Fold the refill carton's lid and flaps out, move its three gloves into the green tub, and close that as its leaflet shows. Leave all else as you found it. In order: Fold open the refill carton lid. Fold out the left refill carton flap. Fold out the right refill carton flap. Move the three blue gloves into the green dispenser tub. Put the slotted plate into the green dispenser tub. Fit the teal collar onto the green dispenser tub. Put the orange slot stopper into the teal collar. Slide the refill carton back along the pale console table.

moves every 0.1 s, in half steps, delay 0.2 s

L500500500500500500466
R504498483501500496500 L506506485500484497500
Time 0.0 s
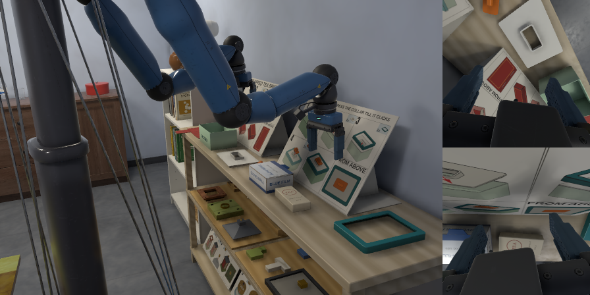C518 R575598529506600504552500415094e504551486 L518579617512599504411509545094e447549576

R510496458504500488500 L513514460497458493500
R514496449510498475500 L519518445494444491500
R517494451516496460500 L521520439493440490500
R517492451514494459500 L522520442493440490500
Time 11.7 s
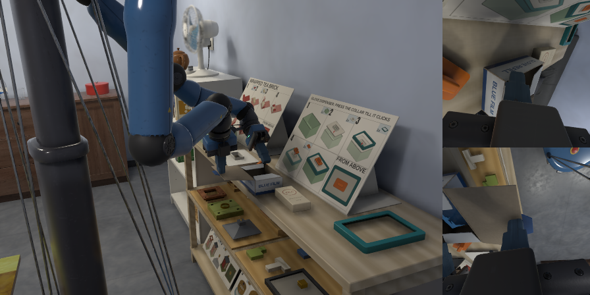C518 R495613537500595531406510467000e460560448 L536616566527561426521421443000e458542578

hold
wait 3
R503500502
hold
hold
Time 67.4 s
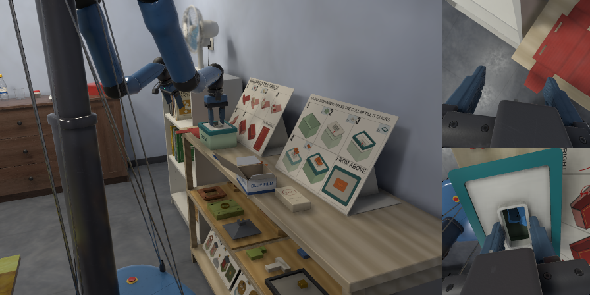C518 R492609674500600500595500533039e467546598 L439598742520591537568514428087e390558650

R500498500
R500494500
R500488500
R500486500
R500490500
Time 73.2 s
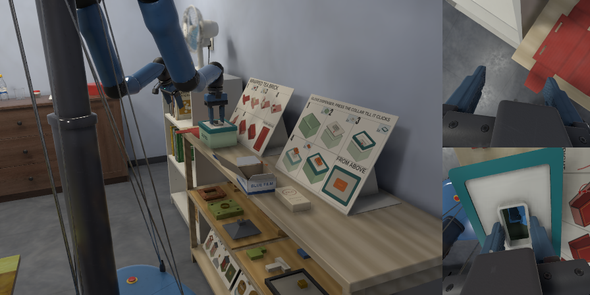C518 R492607674500600500595500533039e467546598 L439598742520591537568514428087e390559650

R500502500
R500506500
R500508500
R500510500500500500521
hold
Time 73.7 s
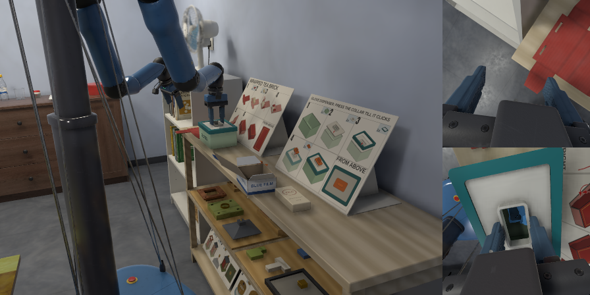C518 R492608674500600500595500533039e467546598 L439598742520591537568514428087e390559650

hold
R500504497
hold
hold
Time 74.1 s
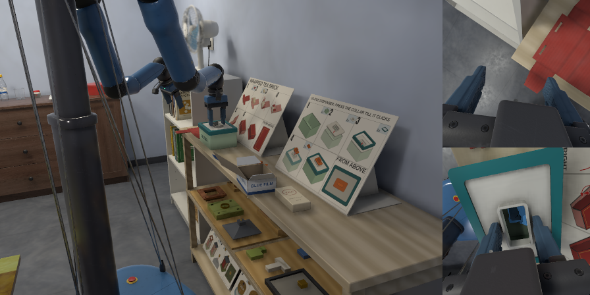C518 R492609674500600500595500533054e467545599 L439598741521591537568514428087e390558650

R500496500
R499482499
R501470496501500499480
R512476470
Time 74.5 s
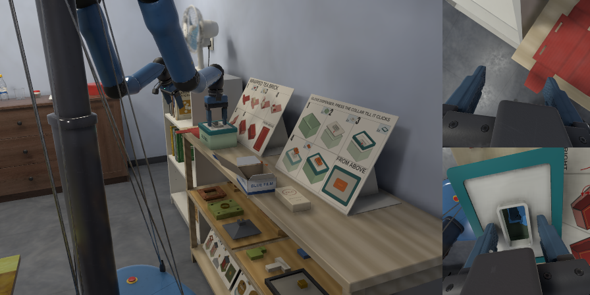C518 R492609674500600500595500533060e467546598 L439598742520591537568514428087e390559650

R525486438
R534500417
R539508405
R541512401501504499500
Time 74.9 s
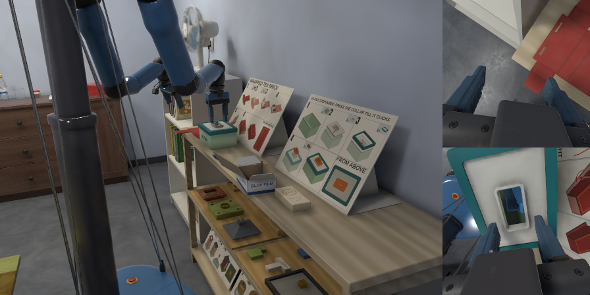C518 R495604667500600500595499533046e467550592 L439598742521591537568514428087e390559650

R541512404504510496500
R542512405507520490500
R544512407509532487500
R542512405512536487500
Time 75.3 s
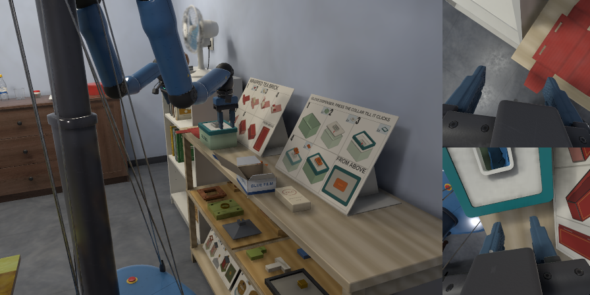C518 R504606646502600503596498529040e465557575 L439598741521591537568514428087e390558650

R541512407514534491500
R541514407514534494500
R541514407511536497500
R542514405510536501500
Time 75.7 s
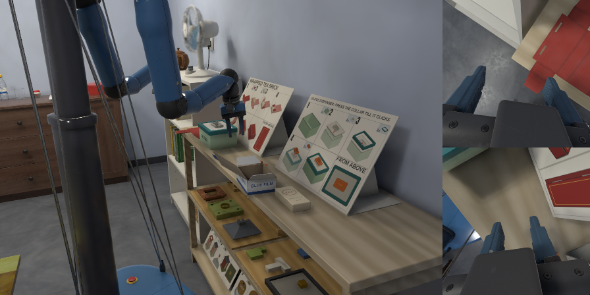C518 R513609625512599510599488504040e457561557 L439598742521591537568514428087e390558650

R541514407511534505500
R538514407510534507500
R537512408507532510500
R533512418506528511500
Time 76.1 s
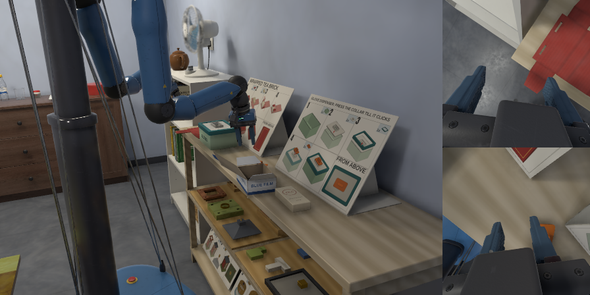C518 R522612604514598516596490476040e449562548 L439598742521591537568514428087e390558650

R526510434505524510500
R514506464502514507500
hold
R500500500
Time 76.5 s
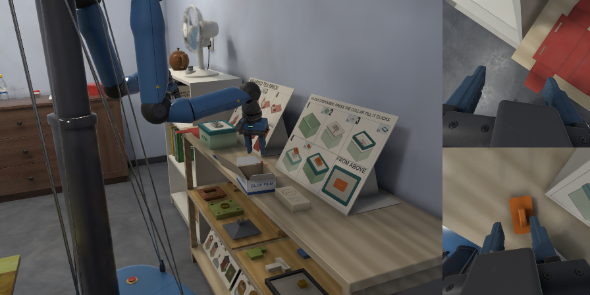C518 R529615586510598519589500455040e448562548 L439598741521591537568514428087e390559650

hold
R500502500
R504520504499498499500
R506538508
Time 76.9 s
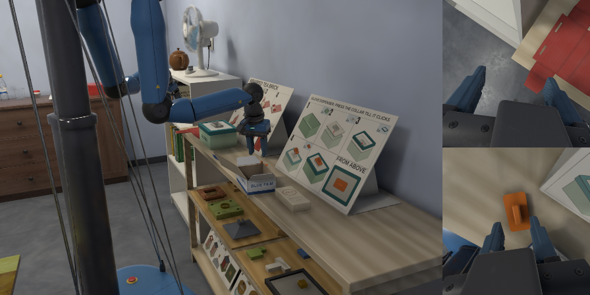C518 R530615584509598519588501453040e448562549 L439598742520591537568514428087e390559650

R507544510
R507540510
R504528507
R500516503499500499500
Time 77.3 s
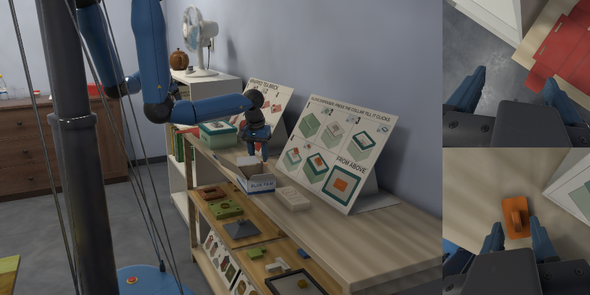C518 R531622586510598518589500454040e450562549 L439598741520591537568514428087e390559650

hold
R499502499
R500500500
R500500500500500500460
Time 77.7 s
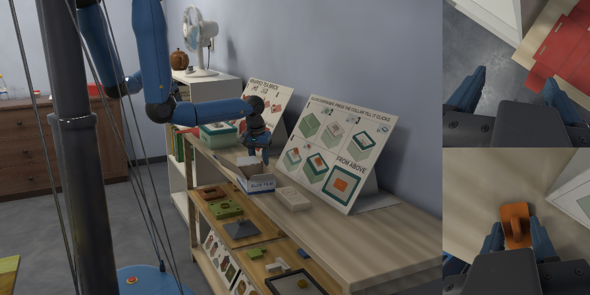C518 R531626587510598518589499454040e451562549 L439598742520591537568514428087e390558650

hold
hold
hold
hold
hold
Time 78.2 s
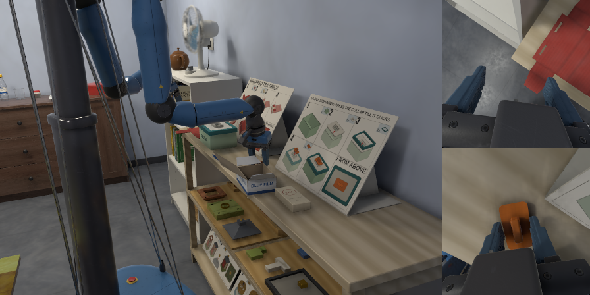C518 R531627587510598518589499454038e451562549 L439598742520591537568514428087e390559650

hold
hold
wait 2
R500482500
R499466504500498500500
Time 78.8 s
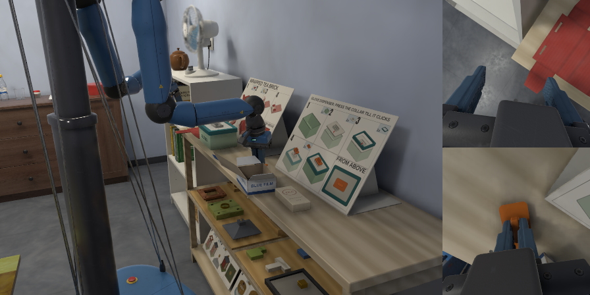C518 R531627587510598518589499454011e451562549 L439598742520591537568514428087e390559650

R488458527500490500500
R475452553499482501500
R467452573499478501500
R463454586500476500500
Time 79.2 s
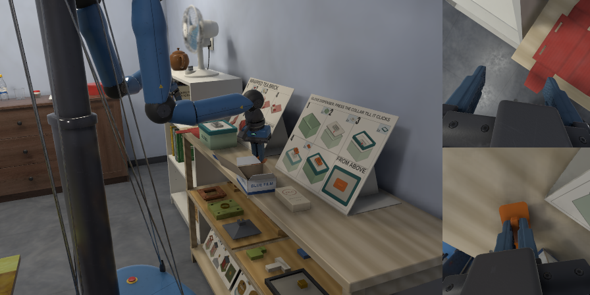C518 R530620589510598518590499457011e450562549 L439598741520591537568514428087e390558650

R460454589500476500500
R460456589499476501500
R459458590500474503500
R458460592501474501500
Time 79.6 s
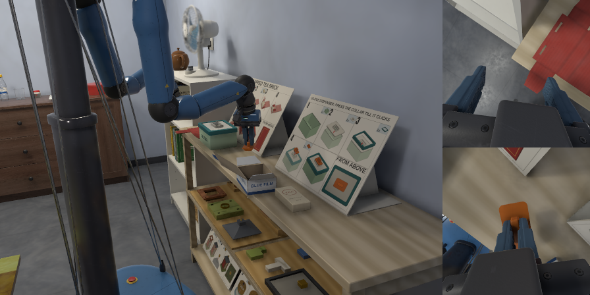C518 R522610607507598518596498473011e453562551 L439598742520591537568514428087e390559650

R458464592501476501500
R458470595501476501500
R456478596500474500500
R456484596500474500500
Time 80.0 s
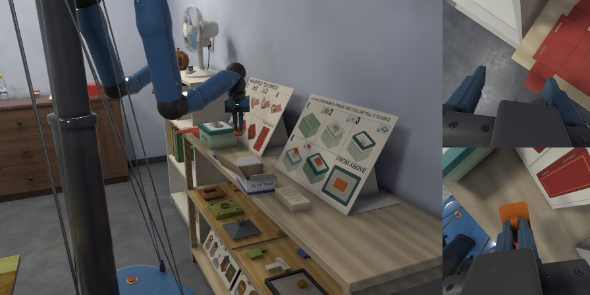C518 R513601627503598518600499492011e459561559 L439598741520591537568514428087e390559650

R457488599501474501500
R457492599501476501500
R456494596503476500500
R456494593503476500500
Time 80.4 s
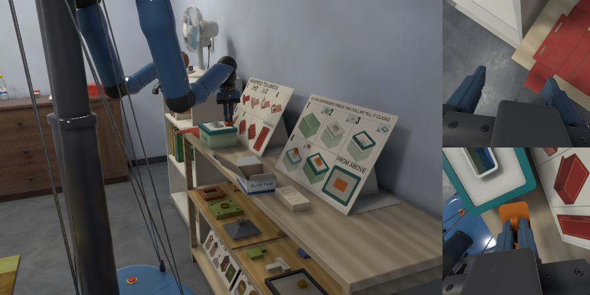C518 R504597649499598518599499512011e464558572 L439598742520591537568514428087e390559650

R463494583503478500500
R470496567503482500500
R484498537
R496498510501498501500
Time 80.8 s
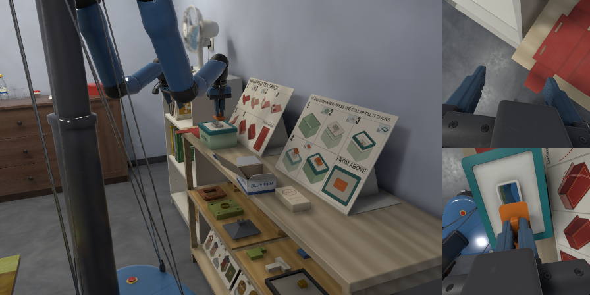C518 R494596670496598519595498530011e466553586 L439598742520591537568514428087e390559650

hold
hold
R501502499498502487500
R500508500495502476500
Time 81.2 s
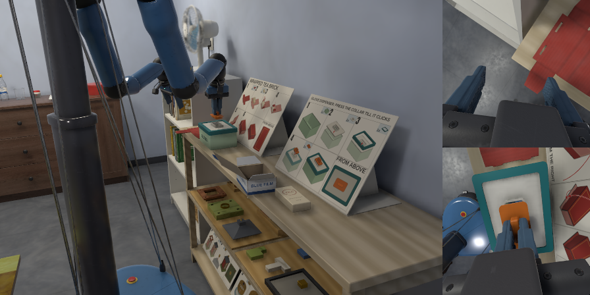C518 R492596675494598519594499533011e467551590 L439598742520591537568514428087e390559650

R499518501495502476500
R500524500495502482500
R499524499498502490500
R499520499
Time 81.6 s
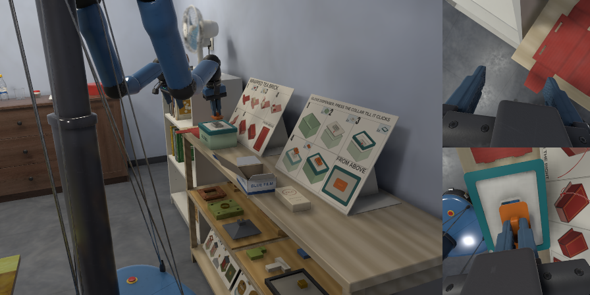C518 R492598675507598517594487532011e464551589 L439598742520591537568514428087e390558650

R499512499
R496504502
R493500504
R493498504
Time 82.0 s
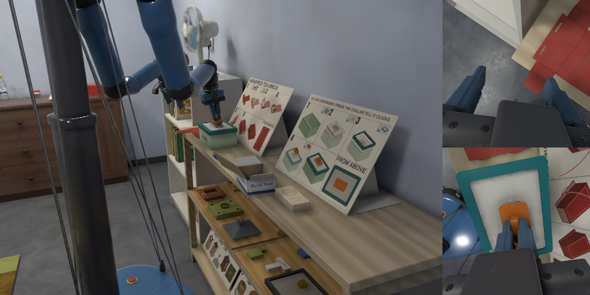C518 R492603675512598516593484532011e462552589 L439598742520591537568514428087e390558650

R496500502500498506500
R500502500502498513500
R501504499503500517500
R503504500505500515500
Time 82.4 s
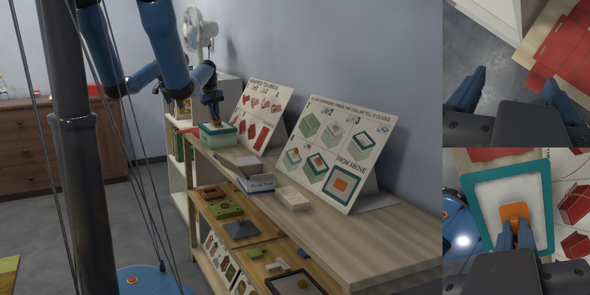C518 R491603675510598516593485532011e463552590 L439598742521591537568514428087e390558650

R503504500505500515500
R501502499503500514500
R501508499502500510500
R501512499
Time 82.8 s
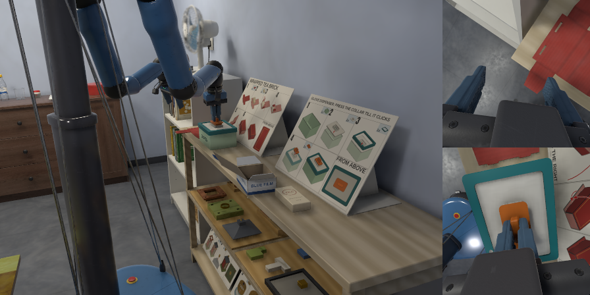C518 R491604675498598519595496532011e465551589 L439598742520591537568514428087e390559650

R500508500
hold
hold
R500500500
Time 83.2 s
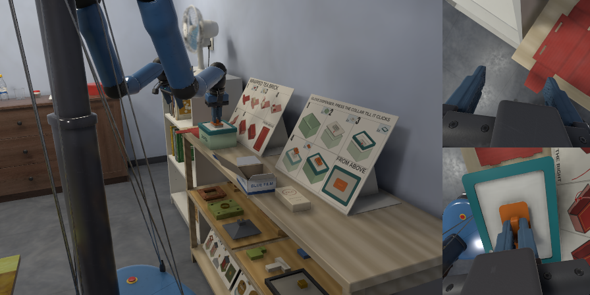C518 R492605675494598520595499532011e466551589 L439598741521591537568514428087e390558650

R500498500500500500516
hold
hold
hold
hold
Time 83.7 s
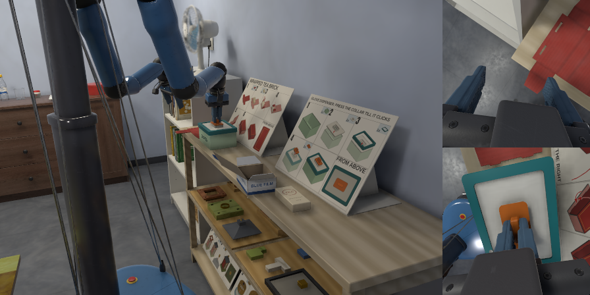C518 R492605675494598519595499532011e466551589 L439598742520591537568514428087e390559650

hold
R500496500
R500478497
R503462491500502500540
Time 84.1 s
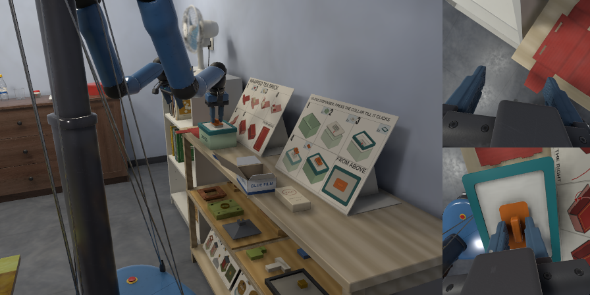C518 R492605675494598520595499532027e466551589 L439598742520591537568514428087e390559650

R509466464499514501540
R515476432494526503540
R521490407492536506540
R525502394493540507537
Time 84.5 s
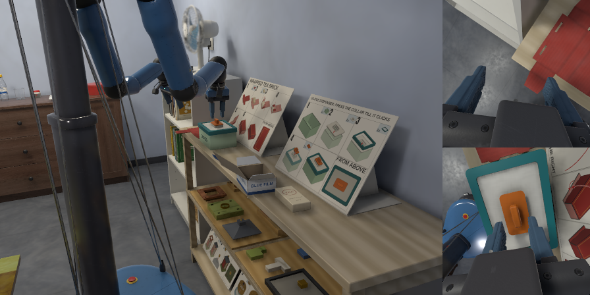C518 R493599670495598519597500525042e466552587 L439598742521591537568514428087e390558650

R526508390493540504500
R526506390493542504500
R526506390492542506500
R525508392490542505500
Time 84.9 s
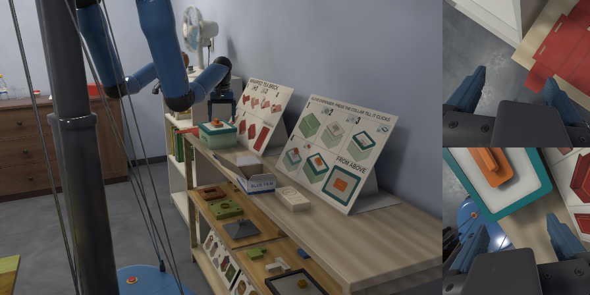C518 R498598647496599516600505495086e463558572 L439598741521591537568514428087e390559650

R525508392492542503500
R525506389492542503500
R526506390493542502500
R526506390493542502500
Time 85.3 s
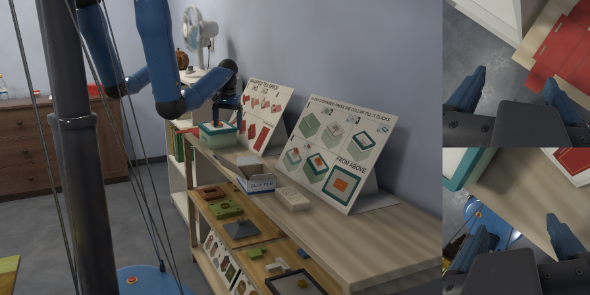C518 R504600623497599512593507463086e457561558 L439598742521591537568514428087e390558650

R526506390493542502500
R526506390493542502500
R525506392493540502500
R526508390493542502500
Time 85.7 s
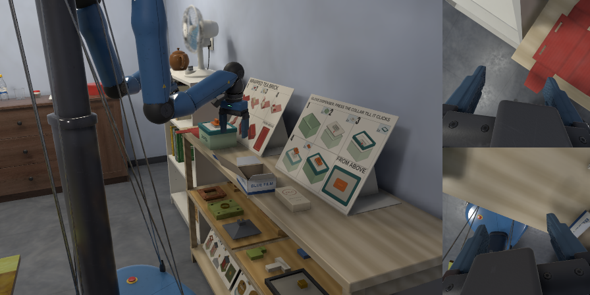C518 R510601599498600509576507436086e449562548 L439598741521591537568514428087e390558650

R525508389492542500500
R526506390492542500500
R526506390493542499500
R525506392493540499500
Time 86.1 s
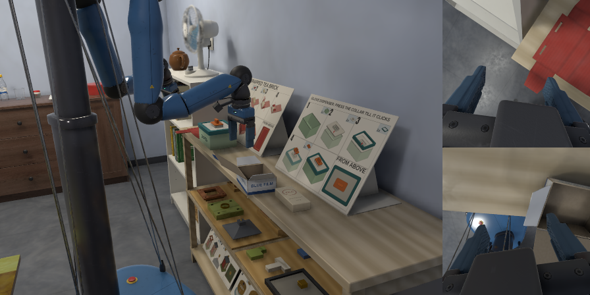C518 R515602574499600505552505415086e442561546 L439598742521591537568514428087e390558650

R521504405493536499500
R519504424494530500500
R511502456496518499500
R505502483
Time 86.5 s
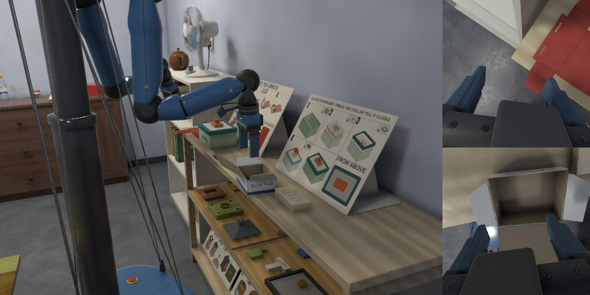C518 R520603553500600501526501403086e441561549 L439598742521591537568514428087e390559650

hold
R500500500
hold
hold
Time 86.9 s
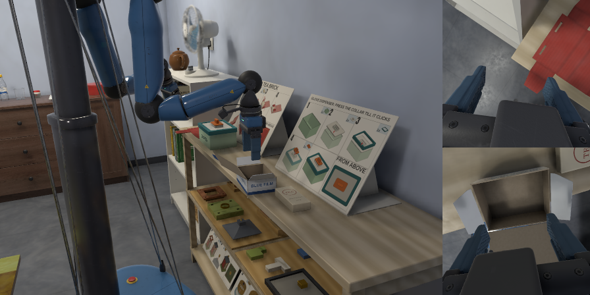C518 R521604549500600500521500402086e442561549 L439598742520591537568514428087e390559650

R513520501
R526542502
R521558501
R511568500501500501500
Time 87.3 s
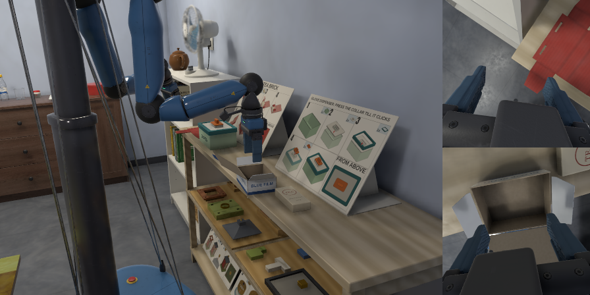C518 R523607549500600500521500402086e443561549 L439598742521591537568514428087e390558650

R504572501
R500570500
R499554499499500499500
R499536499
